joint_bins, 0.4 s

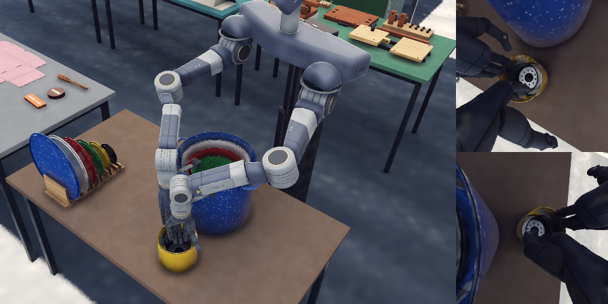R joints -3 74 -99 47 85 -71 -24, 517 -1 188, -14 -56 -81, 20 79 -58, 15, tips 51 87 77, 21 116 120, 4 118 123, -14 120 117, -30 109 99. L joints 21 76 -104 52 89 -70 -72, 567 189 188, 14 55 -82, 21 79 57, 96, tips 30 1 125, 22 -114 120, 4 -115 124, -14 -116 118, -29 -106 101. Torso joints 671. Base. Camera 1073 947 1345, -50 -58 -64, -79 62 5

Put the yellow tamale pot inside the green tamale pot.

128 128 128 128 128 128 128 41 128 128 128 128 128 128 128 128 128 128 128 128 128 128 128 128 128 128 128 128 128 128 144 134 94 120 129 127 128 128 127 128 128 128 128 128 128 128 128 128 128 128
